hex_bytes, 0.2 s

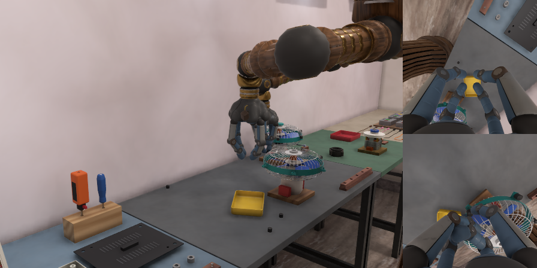R 287 469 1651, 10 99 -9, 74 -13 -66, 0, tips 0 21 145, 16 0 180, 0 -23 108, -14 -1 179. L 150 356 1203, 1 100 0, -85 1 -53, 29, tips 0 25 179, 24 0 179, 0 -24 179, -24 0 179. Base. Camera 653, 0 24 97, 100 0 0

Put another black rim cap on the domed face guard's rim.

7FE7ED867800800800FFF800800800800800800800800800800800800800800800800800800D93800800800800800800800800800800800800800800800
